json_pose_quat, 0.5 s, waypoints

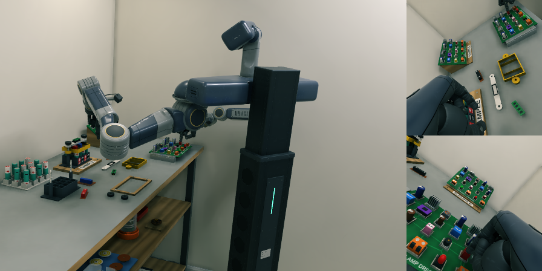R 587 -87 54, 20 31 -93, 67 65 36, 0, tips 21 44 80, 18 47 124, 6 44 75, -10 40 66, -22 38 60. L 406 411 169, 0 0 -100, -82 58 0, 11, tips 15 -28 124, 15 -65 125, 6 -43 74, -10 -40 66, -21 -39 59. Base. Camera -1182 1041 650, 79 -56 -26, -56 -82 9
{"right": {"position": [0.587, -0.087, 0.054], "rotation": [0.035, 0.375, 0.907, 0.186], "gripper": 0.000, "thumb": [0.021, 0.044, 0.080], "index": [0.018, 0.047, 0.124], "middle": [0.006, 0.044, 0.075], "ring": [-0.010, 0.040, 0.066], "little": [-0.022, 0.038, 0.060]}, "left": {"position": [0.406, 0.411, 0.169], "rotation": [0.003, 0.459, -0.888, 0.000], "gripper": 0.011, "thumb": [0.015, -0.028, 0.124], "index": [0.015, -0.065, 0.125], "middle": [0.006, -0.043, 0.074], "ring": [-0.010, -0.040, 0.066], "little": [-0.021, -0.039, 0.059]}, "base": [0.000, 0.000, 0.000]}

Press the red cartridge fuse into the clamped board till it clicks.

{"right": {"position": [0.585, -0.088, 0.035], "rotation": [0.034, 0.375, 0.908, 0.183], "thumb": [0.021, 0.045, 0.080], "index": [0.016, 0.049, 0.124], "middle": [0.006, 0.043, 0.074]}, "left": {"position": [0.406, 0.411, 0.168], "gripper": 0.010, "thumb": [0.016, -0.029, 0.124], "index": [0.016, -0.065, 0.125]}}
